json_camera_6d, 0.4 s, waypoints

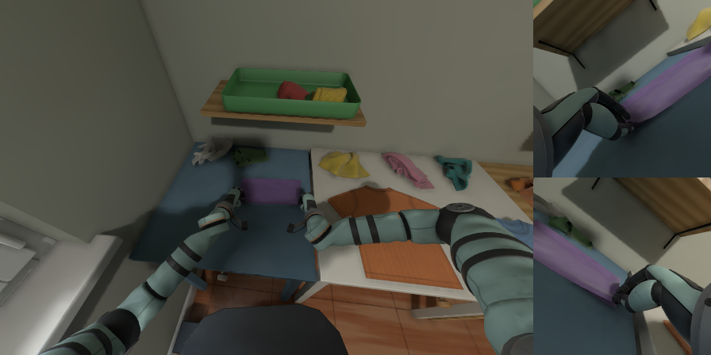R 132 97 690, -13 19 97, 15 -97 21, 0, tips 11 47 98, 17 38 101, 3 45 104. L -96 82 700, 23 22 95, -4 98 -21, 6, tips 13 -30 104, 17 -49 105, 3 -48 105. Base. Head -3 41. Camera 1346, 1 -65 -76
{"right": {"position": [0.132, 0.097, 0.690], "rotation": [-0.979, -0.176, -0.098, 0.153, -0.966, 0.208], "gripper": 0.000, "thumb": [0.011, 0.047, 0.098], "index": [0.017, 0.038, 0.101], "middle": [0.003, 0.045, 0.104]}, "left": {"position": [-0.096, 0.082, 0.700], "rotation": [0.973, -0.008, -0.231, -0.042, 0.976, -0.211], "gripper": 0.006, "thumb": [0.013, -0.030, 0.104], "index": [0.017, -0.049, 0.105], "middle": [0.003, -0.048, 0.105]}, "base": [0.000, 0.000, 0.000], "head": [-0.049, 0.719]}

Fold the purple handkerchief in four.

{"right": {"position": [0.134, 0.095, 0.687], "rotation": [-0.979, -0.176, -0.098, 0.153, -0.966, 0.208], "gripper": 0.053, "thumb": [0.019, -0.003, 0.104], "index": [0.016, 0.074, 0.105], "middle": [0.004, 0.053, 0.105]}, "left": {"position": [-0.098, 0.081, 0.698], "rotation": [0.973, -0.008, -0.231, -0.042, 0.977, -0.211], "gripper": 0.016, "thumb": [0.013, -0.025, 0.104], "index": [0.017, -0.054, 0.105], "middle": [0.003, -0.053, 0.105]}, "base": [0.000, 0.000, 0.000], "head": [-0.049, 0.719]}
